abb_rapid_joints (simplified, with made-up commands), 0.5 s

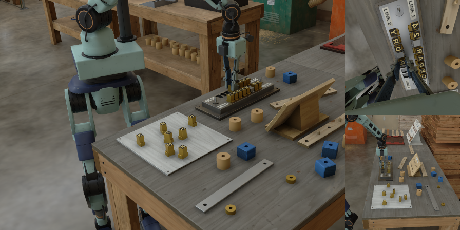R joints -42 43 19 94 -18 46 -42, 327 443 57, 0 0 -100, 93 36 0, 19. Torso joints 399. Base. Camera 1637 -174 704, -85 24 -47, 31 95 -7
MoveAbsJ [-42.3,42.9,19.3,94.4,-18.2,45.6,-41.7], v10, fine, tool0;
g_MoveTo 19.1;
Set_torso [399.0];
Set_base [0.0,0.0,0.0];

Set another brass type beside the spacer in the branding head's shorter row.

MoveAbsJ [-42.3,42.8,19.3,94.5,-18.3,45.5,-41.6], v10, fine, tool0;
g_MoveTo 34.1;
Set_base [0.0,0.1,0.0];
